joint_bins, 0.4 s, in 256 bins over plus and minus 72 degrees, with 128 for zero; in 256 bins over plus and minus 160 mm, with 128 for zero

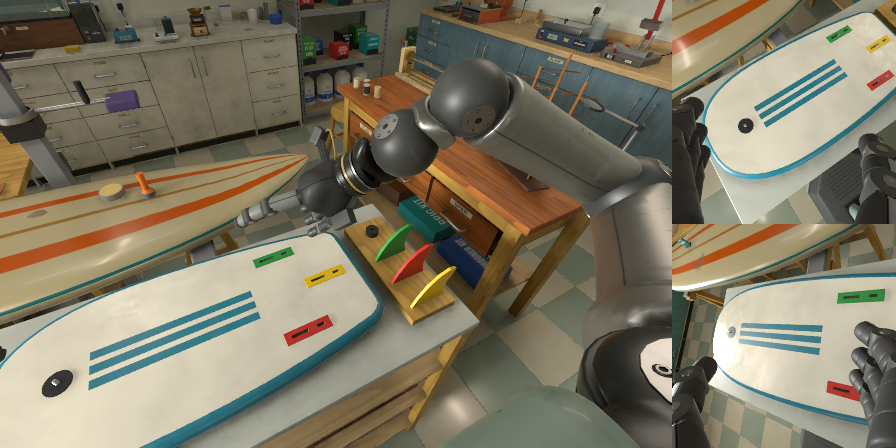R joints 68 62 -43 135 -72 -5 -115, 503 -132 305, 49 55 -68, 22 -83 -51, 118, tips 0 -69 145, 23 67 147, 0 67 147, -23 67 147. L joints 9 105 26 143 -61 18 -147, 434 252 369, 53 -34 -78, -59 -80 -5, 126, tips 0 76 145, 23 -74 147, 0 -74 147, -23 -74 147. Torso joints 762. Base. Head -27 43. Camera 128 -37 654, 65 -33 -69, -45 -89 0

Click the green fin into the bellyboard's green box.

149 121 93 106 126 126 158 182 128 134 128 128 117 128 128 117 128 128 117 128 128 128 128 128 128 129 128 255 128 128 128 128 128 128 128 128 128 128 128 128 126 128 128 128 128 128
